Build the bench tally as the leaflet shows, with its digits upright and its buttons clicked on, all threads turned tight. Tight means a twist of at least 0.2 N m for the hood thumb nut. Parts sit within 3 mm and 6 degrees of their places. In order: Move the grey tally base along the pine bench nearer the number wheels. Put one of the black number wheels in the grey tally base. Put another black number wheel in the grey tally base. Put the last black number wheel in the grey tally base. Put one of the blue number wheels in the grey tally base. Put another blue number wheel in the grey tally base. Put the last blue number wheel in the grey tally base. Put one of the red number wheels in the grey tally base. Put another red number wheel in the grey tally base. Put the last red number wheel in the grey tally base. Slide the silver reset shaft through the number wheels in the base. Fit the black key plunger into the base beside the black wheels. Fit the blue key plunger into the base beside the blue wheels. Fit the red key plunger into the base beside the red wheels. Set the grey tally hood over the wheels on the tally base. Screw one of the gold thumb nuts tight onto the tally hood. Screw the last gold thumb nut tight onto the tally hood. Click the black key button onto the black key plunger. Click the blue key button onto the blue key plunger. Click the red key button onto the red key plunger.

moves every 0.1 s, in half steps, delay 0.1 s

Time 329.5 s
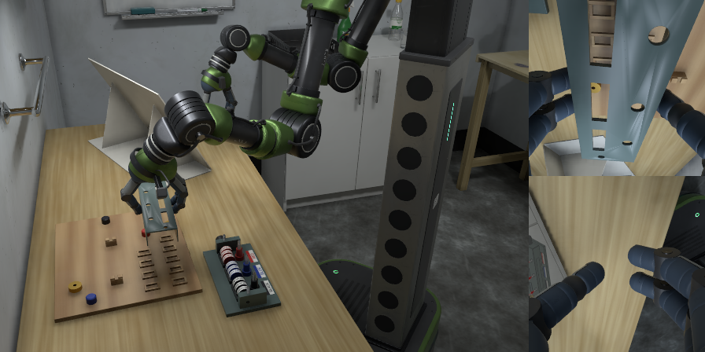C528 R462647617505600501584495554018t500482646i512517647m488517647e553620644 L441642481491595529404500471054t500535645i512464646m488464647e513622532

hold
hold
L504496500
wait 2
R502496500 L502494500
R502488500e498490500 L502488500e498488496
R502476500e498478500 L502476500e498476496
R502462502e500462500 L502462500e498462498
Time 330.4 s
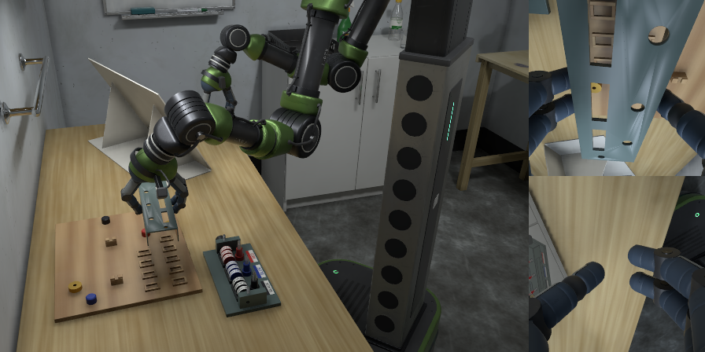C528 R462646617505600501584495554018t500482646i512517647m488517647e553619643 L441641481491595529404500471054t500535645i512464646m488464647e513621532

R504450502e498452500 L504448500e498450498
R504438502e496444498 L504436500e498444496
R504430500e494442499 L504428500e495442494
R502434500e494442499 L502432502e495442494
R502438500e496444498 L502436502e498442496
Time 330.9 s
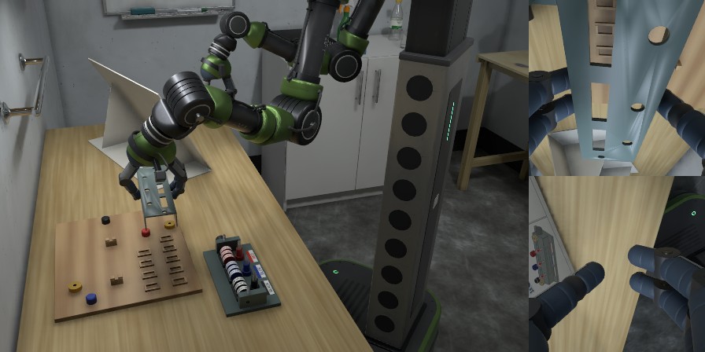C528 R462635617505600501584495554018t500482646i512517647m488517647e553608643 L441631481491595529404500471054t500535645i512464646m488464647e513610532

R502444502e498444500 L502444502e498444498
R502444502e498444500 L502442500e498444498
R502444502e498444500 L504442500e498444498
R504444502e500444500 L504442502e498444498
R504444500e498444500 L504442502e498444498
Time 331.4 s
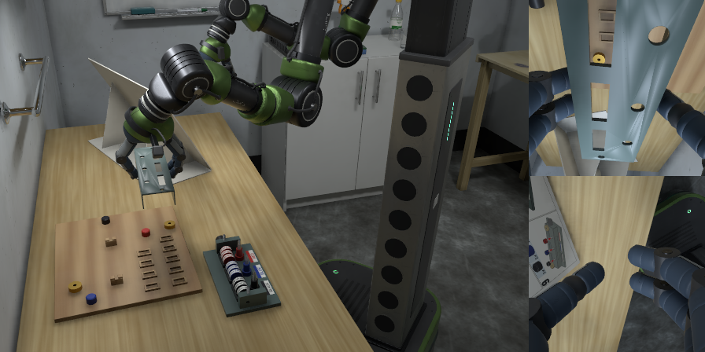C528 R462624617505600501584495554018t500482646i512517647m488517647e553597643 L441619481491595529404500471054t500535645i512464646m488464647e513599532

R504446500e500444500 L502444502e498444498
R502444500e498444500 L502444500e498444498
R502444502e498444500 L502442500e498444498
R502444502e498444500 L502442500e498444498
R502442502e498444500 L504440502e498444498
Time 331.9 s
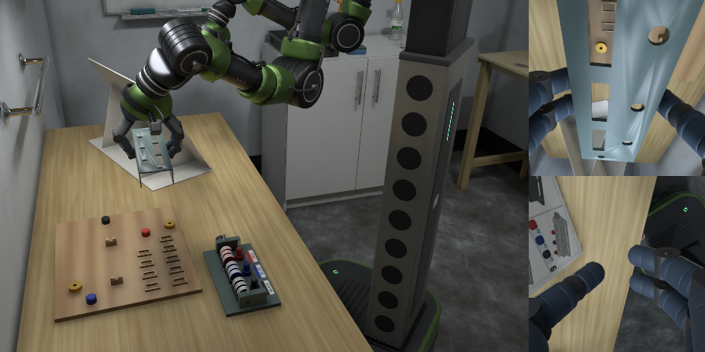C528 R462613617505600501584495554018t500482646i512517647m488517647e553586643 L441608481491595529404500471054t500535645i512464646m488464647e513588532

R504442502e498444500 L504442502e498444498
R504444500e500444500 L504444502e498444498
R504446500e500444500 L504444502e498444498
R502448500e500444500 L502446500e498444498
R502454502e502444500 L502452500e500444500
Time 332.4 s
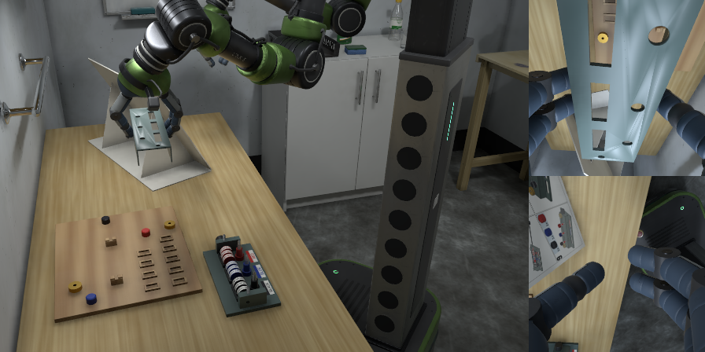C528 R462603617505600501584495554018t500482646i512517647m488517647e553577643 L441598481491595529404500471054t500535645i512464646m488464647e513579532

R502464502e502452500 L502462502e500452500
R504476502 L504474502e500468502
L504486502
hold
hold
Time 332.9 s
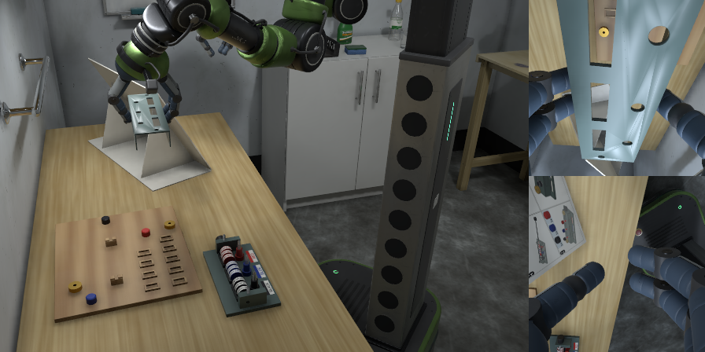C528 R462597617505600501584495554018t500482646i512517647m488517647e553569644 L441592481491595529404500471054t500535645i512464646m488464647e513571532

hold
L510496495486512497500
L517498490471524495500
L523500488461534492500
L525502485455540490500
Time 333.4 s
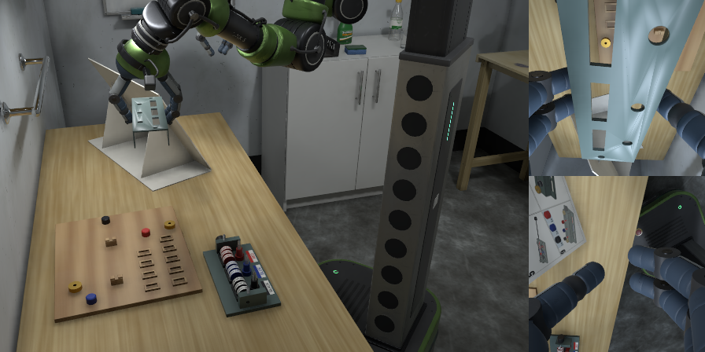C528 R462596617505600501584495554018t500482646i512517647m488517647e553569644 L443592480496598519402499481054t500535645i512464646m488464647e514572534

L528516481446552483500
L532532477439568474500
L532552477440580464500
L532562479444586457500
L530570481449590455500
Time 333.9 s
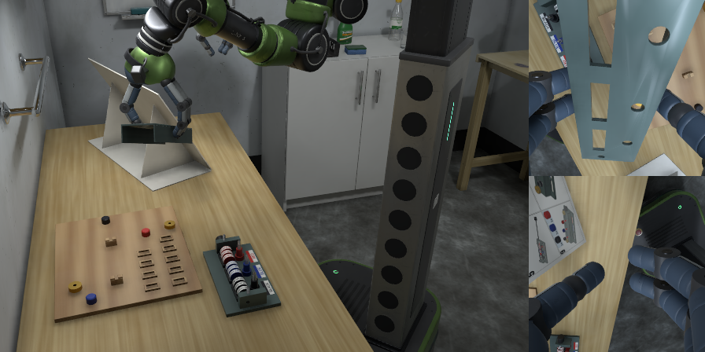C528 R462596617505600501584495554018t500482646i512517647m488517647e553569644 L449600474513597478405519524054t500535645i512464646m488464647e516573540

L528574481455594452500
L528576481463596449500
L528578481469598447500
L528578483475598446500
L528578483483596445500
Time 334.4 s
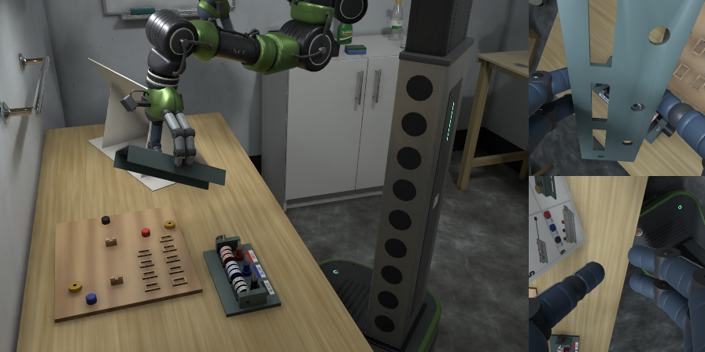C528 R462596617505600501584495554018t500482646i512517647m488517647e553569643 L454615469517580442450558564054t500535645i512464646m488464647e519575545

L528576483489596445500
L526576481495596446500
L526578483503594445500
L526578483511592445500
L524578484517592444500
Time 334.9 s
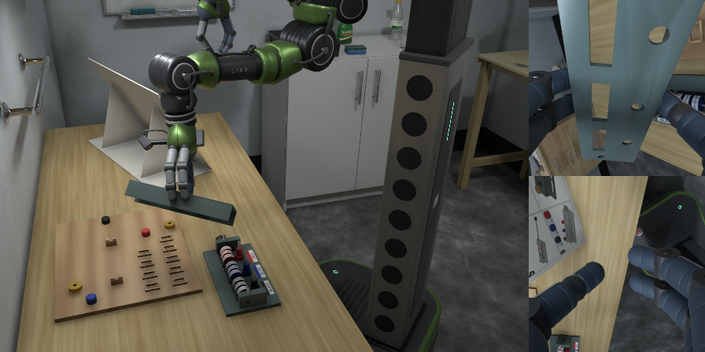C528 R462596617505600501584495554018t500482646i512517647m488517647e553569643 L459631465504573432522566572054t500535645i512464646m488464647e520575545

L521578484525590443500
L519578484532588443500
L519576484540584442500
L517562486543572448500
L513546491544558453500
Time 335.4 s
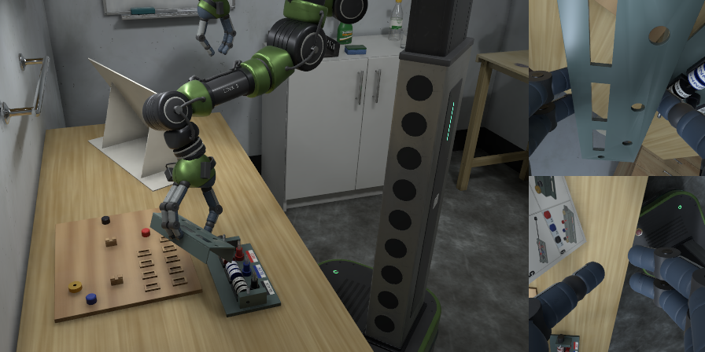C528 R462596617505600501584495554018t500482646i512517647m488517647e553569644 L462648462499587450580531551054t500535645i512464646m488464647e511572537

L509534493540546460500
L507526493535538466500
L506516495526526475500
L506508497517516484500
hold
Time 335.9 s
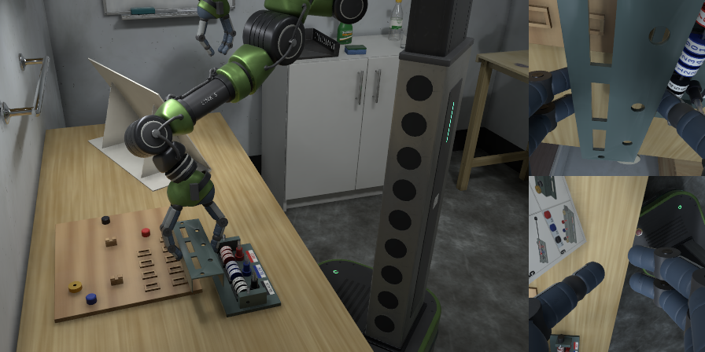C528 R462596617505600501584495554018t500482646i512517647m488517647e554569644 L463654461509595470595502532054t500535645i512464646m488464647e500565526

hold
hold
hold
hold
L523498508502500498500
L546500516503498494500
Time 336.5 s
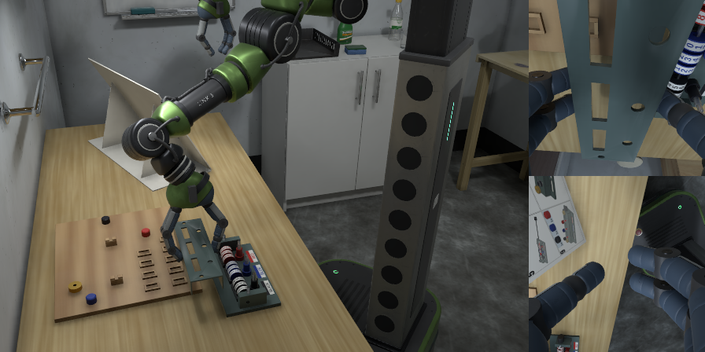C528 R462596617505600501584495554018t500482646i512517647m488517647e554569644 L464654461510595471595499531054t500535645i512464646m488464647e500565525

L567500526503498492500
L577500529503498490500
L579500530505498489500
L573502527505498489500
L552510519
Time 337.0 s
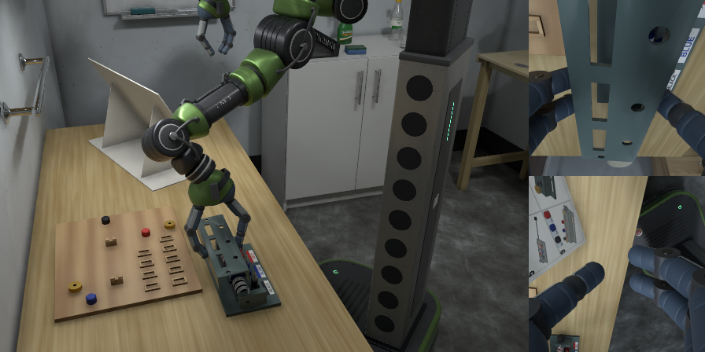C528 R462596617505600501584495554018t500482646i512517647m488517647e554569644 L477654465516595474594493532054t500535645i512464646m488464647e507569531

L531518511501500494500
L517522504
L510524503
L506520501
L504518504
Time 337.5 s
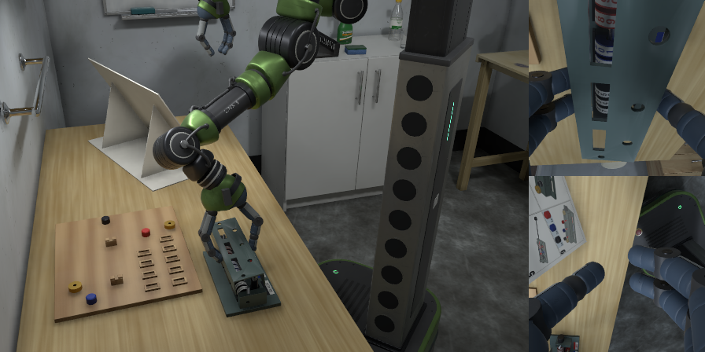C528 R462596617505600501584495554018t500482646i512517647m488517647e553569643 L482659467519595475594489532054t500535645i512464646m488464647e509570532

L506512503500500500500
L510506503
L513504505497500508500
L513504505496500517500
L508506503494500521500
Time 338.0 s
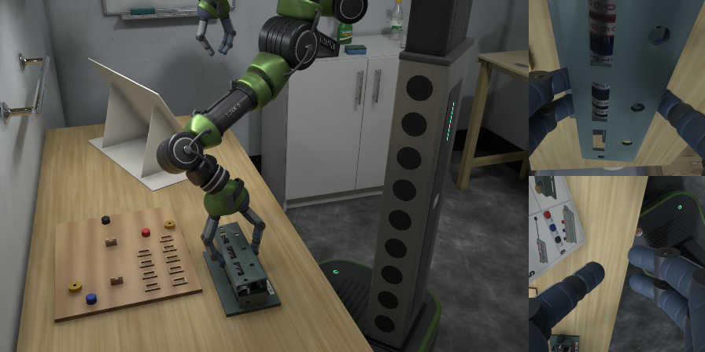C528 R462596617505600501584495554018t500482646i512517647m488517647e553569644 L483661468516595474594493532054t500535645i512464646m488464647e511571533

L506510501494500517500
L502516502
L502520500499500506500
L500524500
L500526500
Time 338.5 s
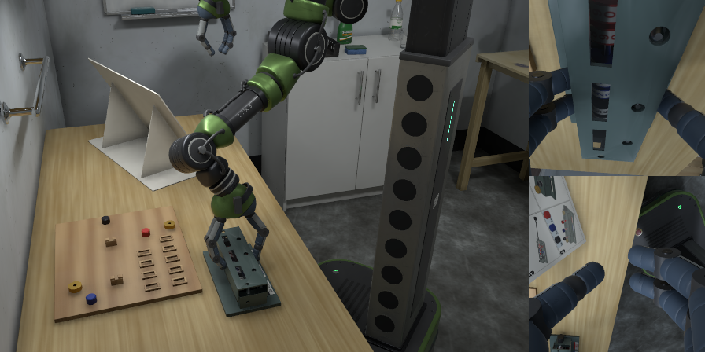C528 R462596617505600501584495554018t500482646i512517647m488517647e553569643 L484665468509596472595501532054t500535645i512464646m488464647e514572535

L500518500
L500510502
hold
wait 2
L502500502t500492499i500507499m500507499
Lt500501500i500501500m500501500
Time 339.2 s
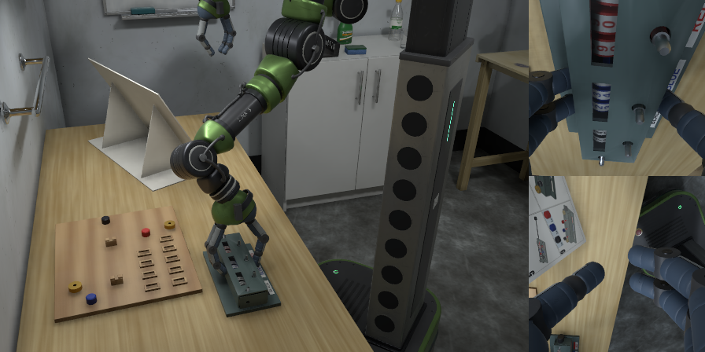C528 R462596617505600501584495554018t500482646i512517647m488517647e553569644 L484668468509596472595501532054t500536645i512464646m488464647e512571534

Lt500501500i500498500m500498500
L502498502t500502500i500497500m500497500
Lt500503500i500496500m500496500
Lt500506500i500494500m500494500
L502498500t500506500
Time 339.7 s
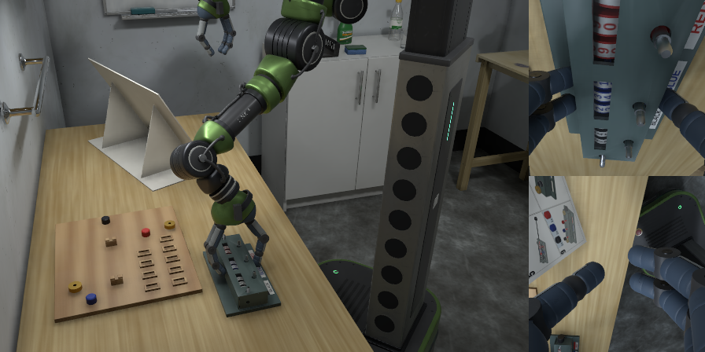C528 R462596617505600501584495554018t500482646i512517647m488517647e553569644 L484668468509596472595501532062t500540646i512461647m488461647e512571534

Lt500504500
Lt500501500
hold
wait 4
L502496502
L502490502
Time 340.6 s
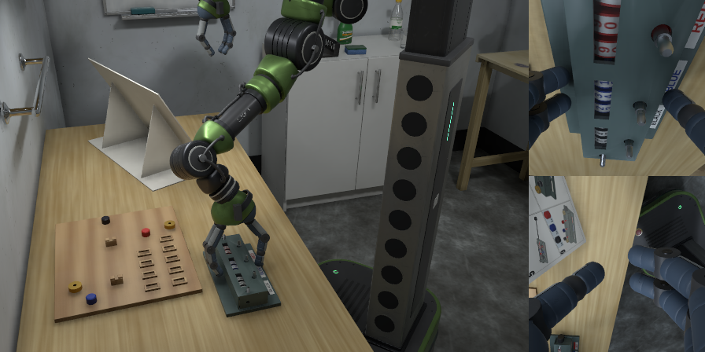C528 R462596617505600501584495554018t500482646i512517647m488517647e553569644 L484668468509596472595501532070t500544646i512457646m488457647e512571534

L502478502
L502458502
L500446502495492509500
L498442502486476523500
L495446507479462536500t500492500i500509500m500508500
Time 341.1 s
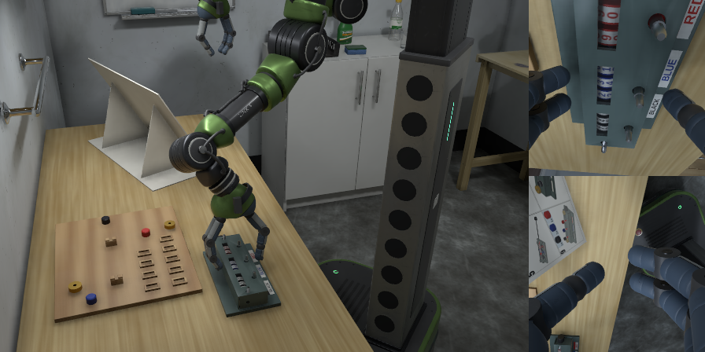C528 R462596617505600501584495554018t500482646i512517647m488517647e553569644 L483662468507595471594503534070t500544646i512457646m488457647e517573538

L493446507476454547500t500488500i500512500m500512500
L489444509477452549500t500488500i500512500m500512500
L485442510481452548500t500488500i500512500m500512500
L481438510484452546500t500498500i500501500m500502500
L479436510486452546500t500493498i500505499m500506499
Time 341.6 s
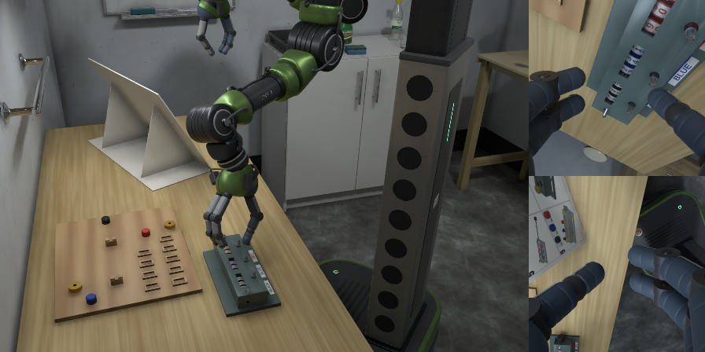C528 R462596617505600501584495554018t500482646i512517647m488517647e553569643 L480650469490589456573536558042t500530646i512471647m488471647e527576550

L477436512490452545500t500495500i500505500m500506500
L475438513494454545500i500505500m500505500
L471438513498456542500t500500501i500501500m500501500
L469438513500456542500t500494498i500505499m500505499
L459432516507450548500t500499500i500502500m500501500
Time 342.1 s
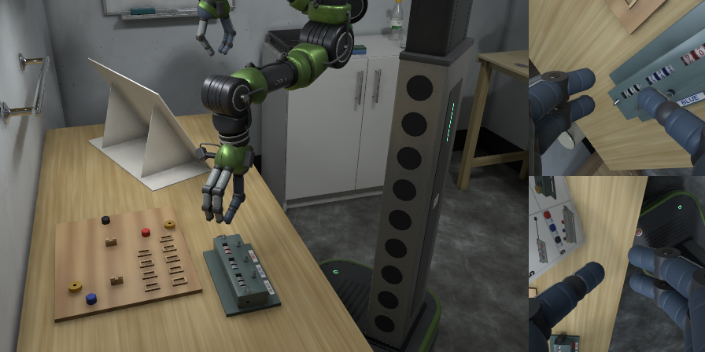C528 R462596617505600501584495554018t500482646i512517647m488517647e553569643 L474638471480582446536557574033t500525646i512475646m488476647e533576556

L444418520516440557500t500495499i500503500m500504499
L428406523526432564500t500502501i500499501m500499501
L418400528539428567500m500499500
L411406531553430565500
L403416532564434560500
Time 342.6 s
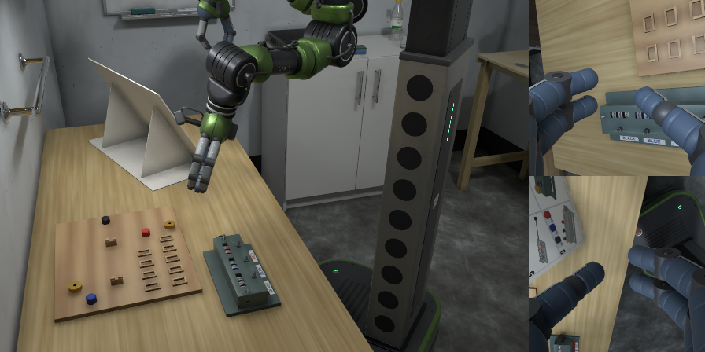C528 R462596617505600501584495554018t500482646i512517647m488517647e553569643 L461621475472581448478548585029t500523645i512477647m488477647e533576557

L408436529569444549500
L426460521566454536500
L445480515563464524500
L459492512558468518500
L473496509548476513500
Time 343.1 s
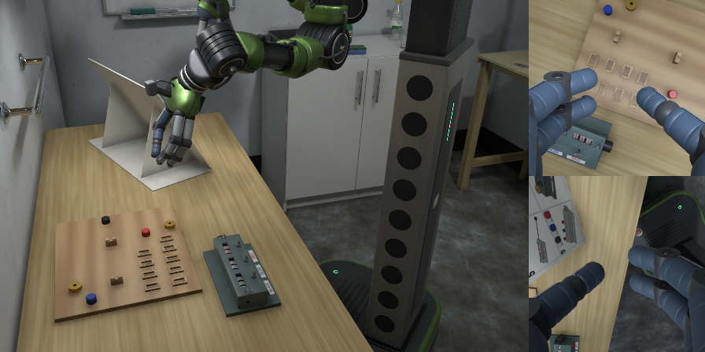C528 R462596617505600501584495554018t500482646i512517647m488517647e553569643 L445612481463589474440498580030t500524645i512477647m488477646e527576549

L484496506
L494498503515494505500
hold
hold
hold
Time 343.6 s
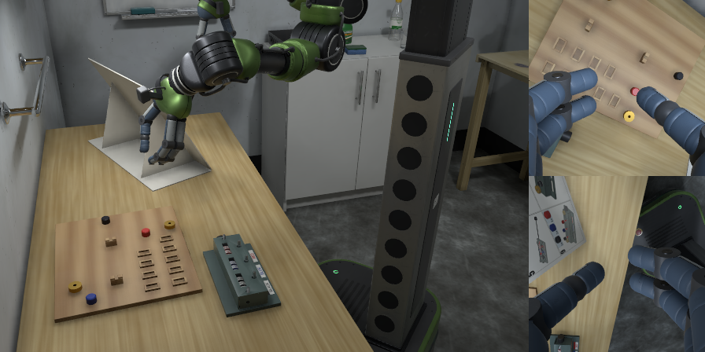C528 R462596617505600501584495554018t500482646i512517647m488517647e553569643 L442611482460591486434482573030t500524645i512477647m488477646e525575546

R502500500
R502506500e498506500 L504504502e500508500
R502518500e498518500 L504516502e500520500
R504532502e498536500 L504532502e500536500
R504548502e500548500 L502548500e500548500
R504562502e502556500 L502562500e500554500
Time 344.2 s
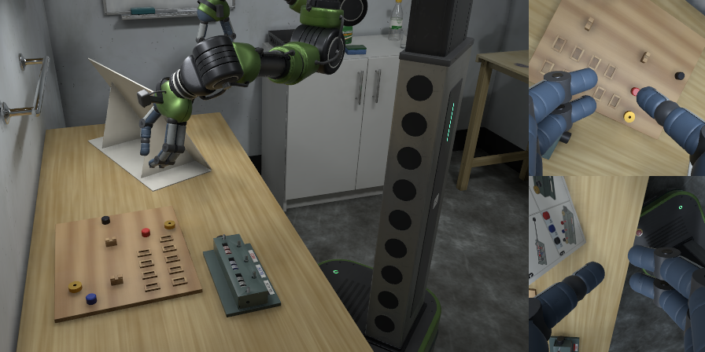C528 R462600617505600501584495554018t500482646i512517647m488517647e553574644 L442615482460591486434482573030t500524645i512477647m488477646e526580546

R502566500e502556500 L502564500e500556500
R502562500e500556500 L502560502e500556500
R502556500e500556500 L502556502e500556500
R504554502e500556500 L502554502e500556500
R504554502e500556500 L504554500e500556500
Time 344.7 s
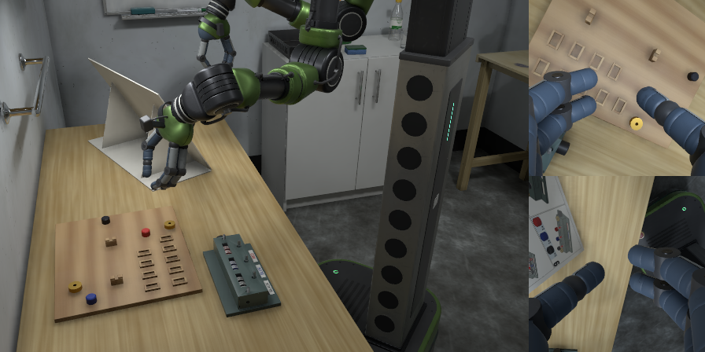C528 R462613617505600501584495554018t500482646i512517647m488517647e554585644 L442628482460591486434482573030t500524645i512477647m488477646e526591546

R504554502e500556500 L504554500e500556500
R502552502e498556500 L504552500e500556500
R502554500e498556500 L502552500e500556500
R502556500e498556500 L502554500e500556500
R504556500e500556500 L502554502e500556500
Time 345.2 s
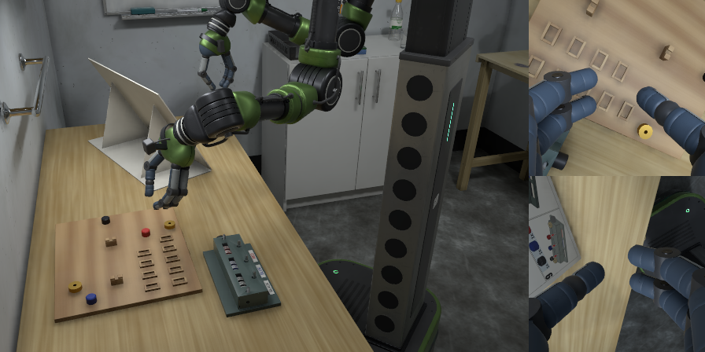C528 R462624617505600501584495554018t500482646i512517647m488517647e554596644 L442639482460591486434482573030t500524645i512477647m488477646e526602546

R504554502e498556500 L502552502e500556500
R504546502e496554498 L502546502e500556498
R502534502e494546499 L502534500e498548498
L502518500
hold
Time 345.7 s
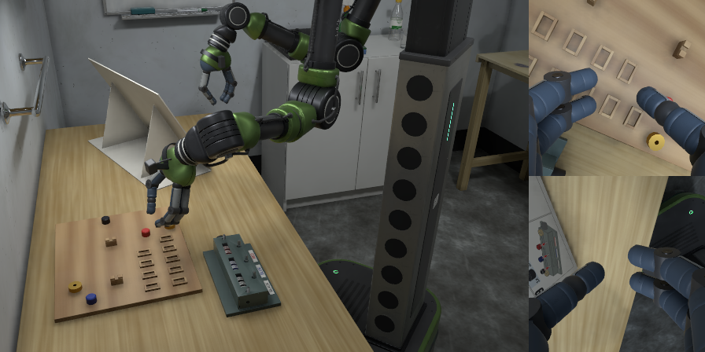C528 R462633617505600501584495554018t500482646i512517647m488517647e553606644 L442648482460591486434482573030t500524645i512477647m488477646e525613546

hold
hold
L483496488506484497500
L459492472509466493500
L433490452517444488500
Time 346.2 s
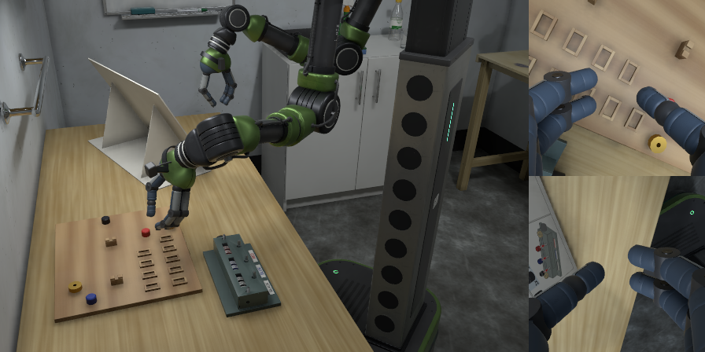C528 R462634617505600501584495554018t500482646i512517647m488517647e553607643 L440649481461591486431482570030t500524645i512477647m488477646e524613545

L416490440521430486500
L405494433525420485500
L401498429524416484500
L401508429524414484500
L403518431524414484500
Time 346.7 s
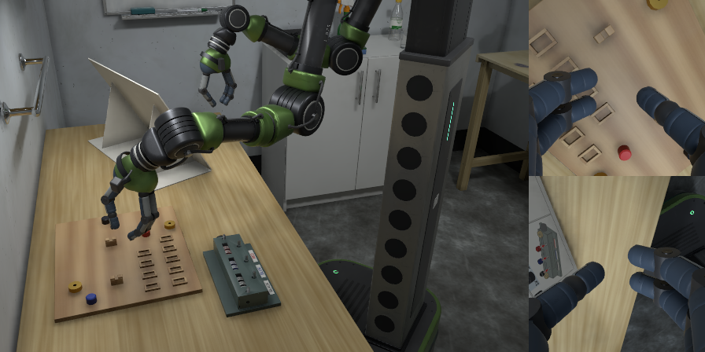C528 R462634617505600501584495554018t500482646i512517647m488517647e553607644 L423648468480597486405484525030t500524645i512477647m488477646e509608532

L409536435524414484500
L416550440523414484500
L431560451521422486500
L446558461517434488500
L469542475511456493500
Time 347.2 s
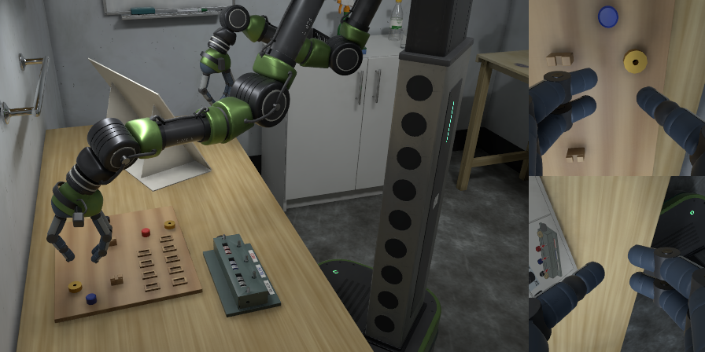C528 R462634617505600501584495554018t500482646i512517647m488517647e553607644 L406658456497600497406496467030t500524645i512477647m488477646e488594519

hold
L498506496
hold
hold
hold
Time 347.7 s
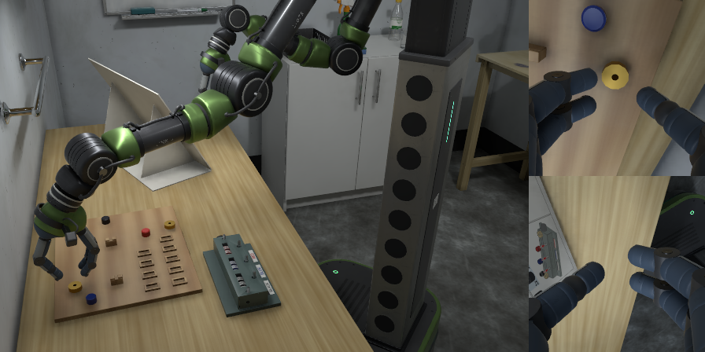C528 R462634617505600501584495554018t500482646i512517647m488517647e554607644 L403662454500600500412500453030t500524645i512477647m488477646e484590516

L502516502
L502532502
L502546502
L502546502
L504534502
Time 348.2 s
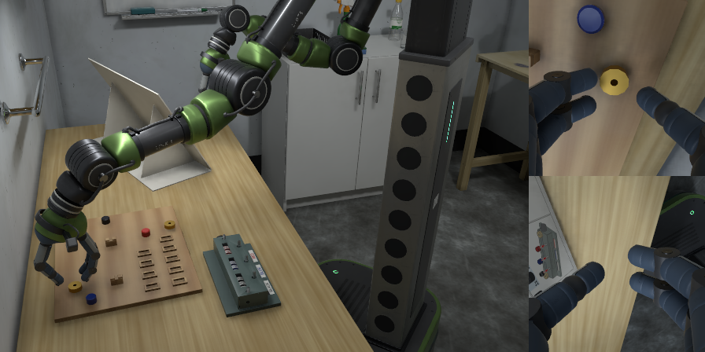C528 R462634617505600501584495554018t500482646i512517647m488517647e554607644 L403667454500600500412500453030t500524645i512477647m488477646e483588515

hold
hold
Lt500496500i500505500m500504500
Lt500495500
Lt500495500i500506500m500504500
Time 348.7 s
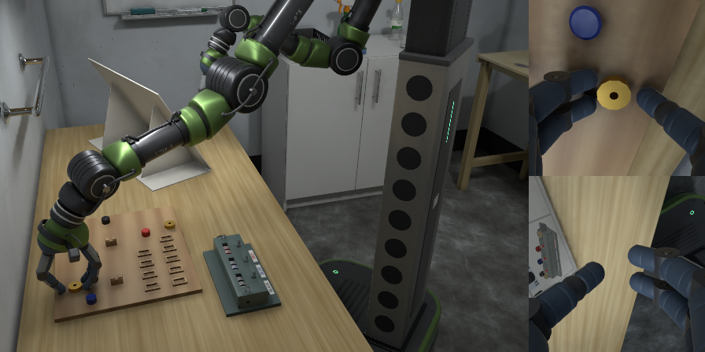C528 R462634617505600501584495554018t500482646i512517647m488517647e554607644 L403671454500600500411500453027t500522646i512479647m488479646e482588514

Lt500495500i500506500m500504500
Lt500495500i500506500m500504500
Lt500499500i500501500m500504501
Lt500499499i500502499m500500501
Lt500495498i500505498m500502499
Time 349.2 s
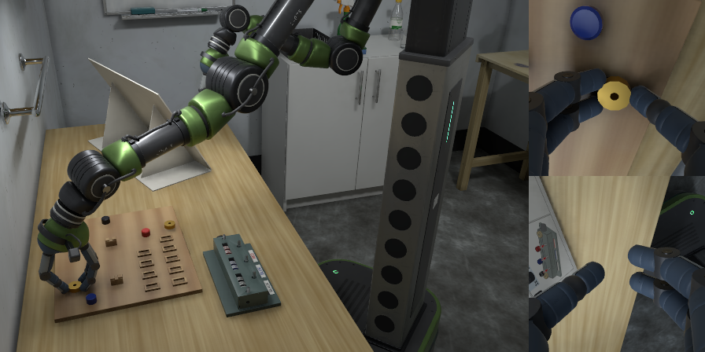C528 R462634617505600501584495554018t500482646i512517647m488517647e554607644 L403670454500600500411500453018t500518646i512483647m488483647e482588514

Lt500492497i500507498m500504498
Lt500490496i500508497m500506497
Lt500491497
hold
hold
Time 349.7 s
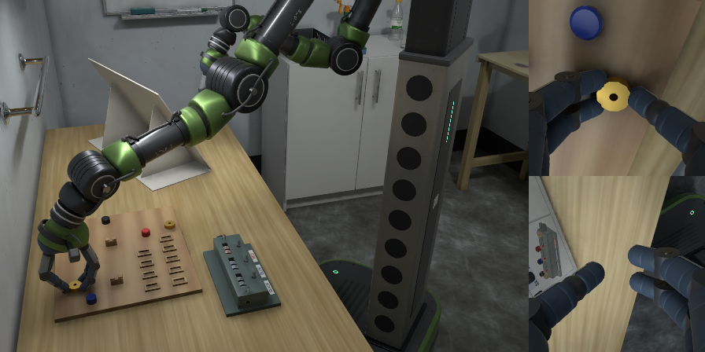C528 R462634617505600501584495554018t500482646i512517647m488517647e554607644 L403671454500600500411500453016t500516645i512484647m488483646e482588514

hold
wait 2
L502494500
L504478502
L508456501
L515428505
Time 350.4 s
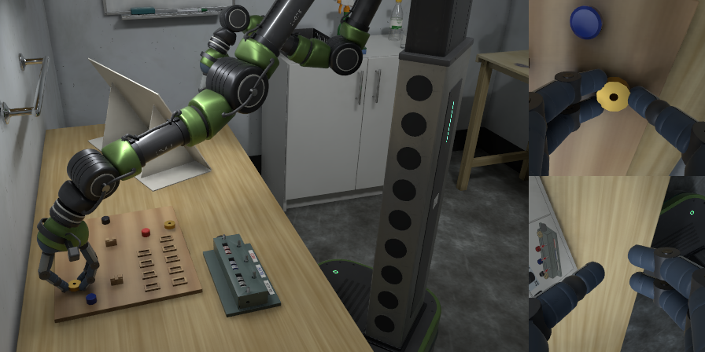C528 R462634617505600501584495554018t500482646i512517647m488517647e554607644 L403669454500600500411500453016t500516645i512484647m488483646e482588515

L525404508
L543398512
L560406516
L568432517
L564458518
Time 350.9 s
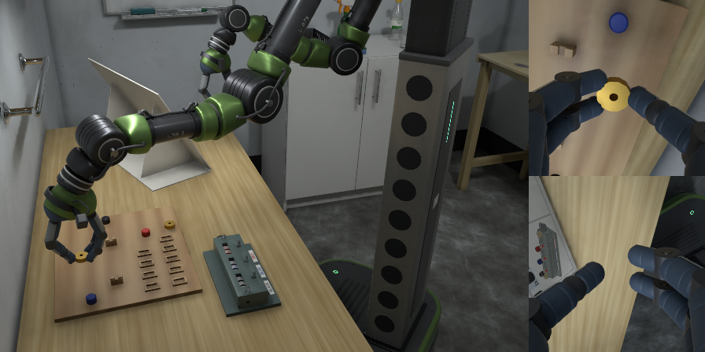C528 R462634617505600501584495554018t500482646i512517647m488517647e554607644 L411651456499600500411499453016t500516645i512484647m488483646e492597521

L545480512
L527490507
hold
hold
hold
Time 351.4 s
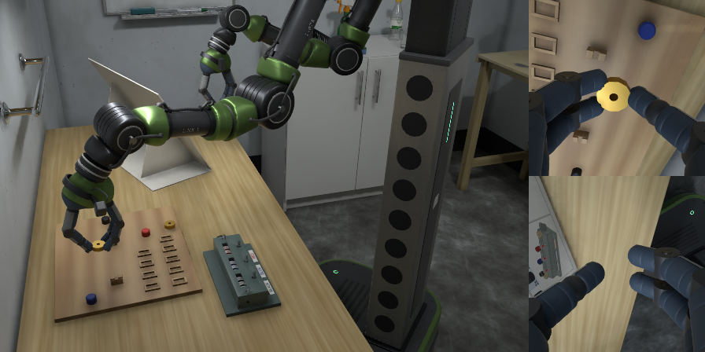C528 R462634617505600501584495554018t500482646i512517647m488517647e553607644 L417649457500600500411500453016t500516645i512484647m488483646e496600523

hold
B499502503
B496506512
B491512525
B487519538
B483525549
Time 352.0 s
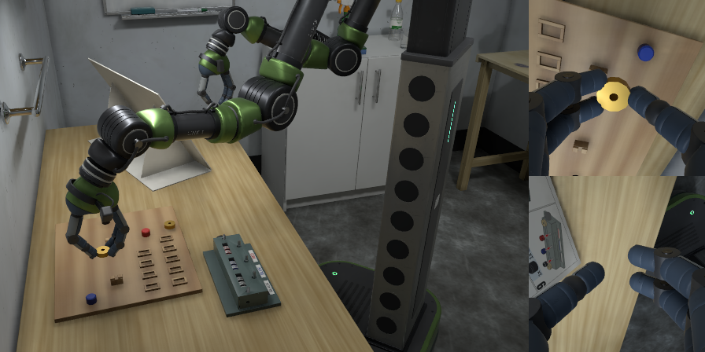C528 R461634608505600501581495558018t500482646i512517647m488517647e550607636 L424648445500600500414500449016t500516645i512484647m488483646e502600512

L502502494 B479530558
B476533566
B474535571
B473535574
B473535574
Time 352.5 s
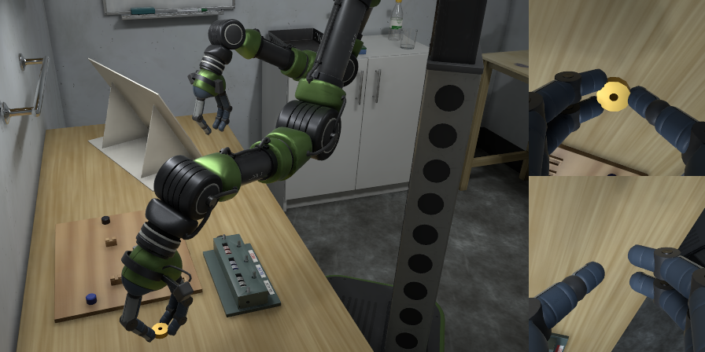C528 R464634556505600502565495576018t500482646i512517647m488517647e544607605 L468649390500600500429500430016t500516645i512484647m488483646e529600473

B474535572
B475533567
B478529560
B482525551
B487520540
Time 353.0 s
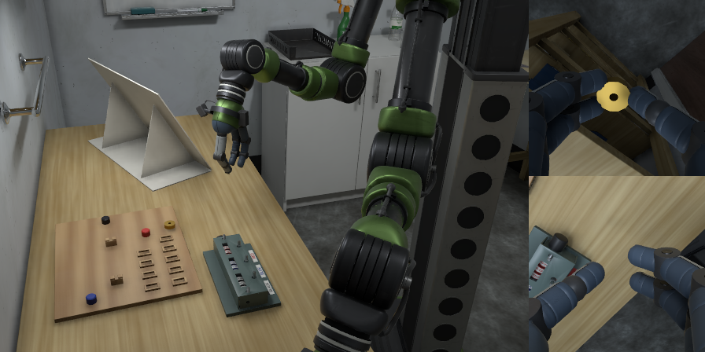C528 R482634507504600504543495590018t500482646i512517647m488517647e546607576 L527649347500600500449500414016t500516645i512484647m488483646e563600444

B491514528
B495507515
B499504507
B502507511
B503514524
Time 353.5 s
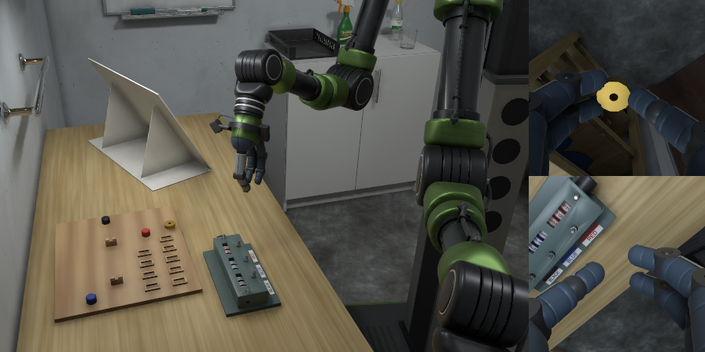C528 R488634494504600504536495593018t500482646i512517647m488517647e547607568 L546648338500600500456500410016t500516645i512484647m488483646e572600437

Lt500493498m500507498 B504523538
B505531550
B506537559
B507541566
B507543570
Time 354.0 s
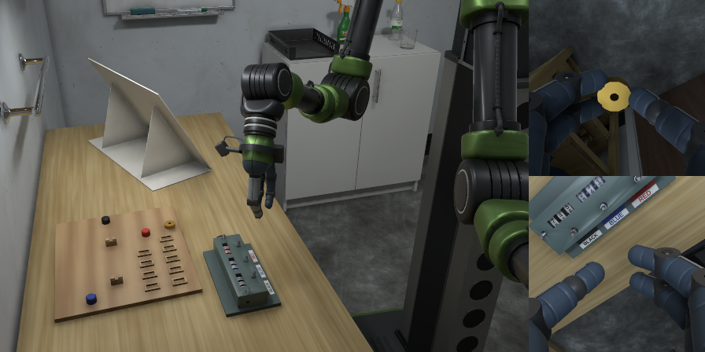C528 R496634464503600504522495598018t500482646i512517647m488517647e543607547 L577649319500600500470500405016t500517645i512484647m488484646e587600422

B507544573
B507544574
B507543572
R502498503 B506540566
B505536559
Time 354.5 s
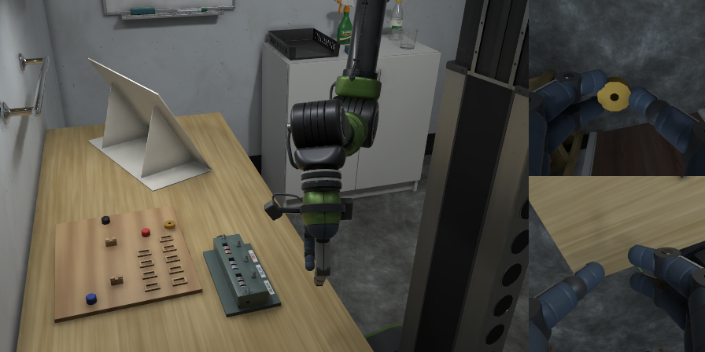C528 R525634411502600505492495600018t500482646i512517647m488517647e545607502 L646649297500600500500500400016t500517645i512484647m488484646e627600397

B505530550
B505523539
B503516527
B501508514
hold
